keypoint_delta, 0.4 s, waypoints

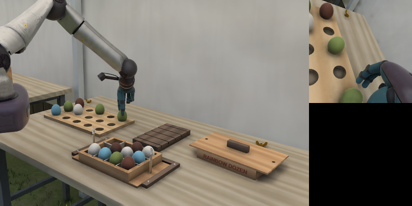R -130 453 1354, 0 100 -1, -14 1 99, 51, tips 15 14 124, 24 80 126, 6 80 125, -10 40 66, -21 39 60. Base. Camera 515, 1 29 96, 100 -3 0

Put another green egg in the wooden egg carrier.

R500513500498501516503500485t500506500i500490500m500491500r500500500l500500500
